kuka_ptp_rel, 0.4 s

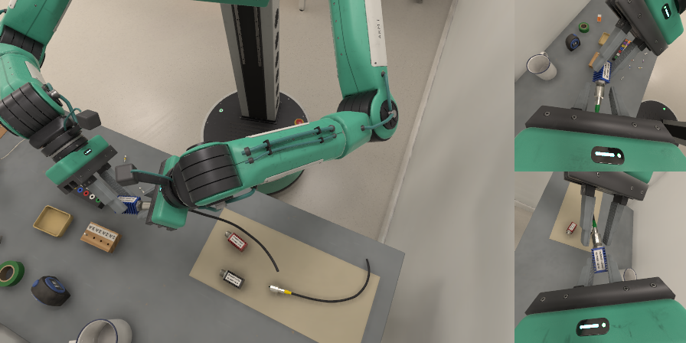R joints 55 33 -52 103 -115 62 -54, 662 -45 244, 41 63 -66, 80 10 59, 24. L joints 53 21 -43 92 75 -77 146, 658 3 242, 14 -70 -71, -99 -14 -6, 36. Torso joints 712. Base. Camera 769 273 766, -38 -15 -91, -22 97 -7

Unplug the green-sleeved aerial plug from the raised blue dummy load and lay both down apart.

R: PTP_REL {A1 7.54, A2 -6.02, A3 -0.74, A4 -15.08, A5 17.42, A6 17.44, A7 3.74}
R: GRIP(0.0)
L: PTP_REL {A1 -7.62, A2 4.56, A3 -3.46, A4 14.55, A5 -27.66, A6 18.21, A7 -7.64}
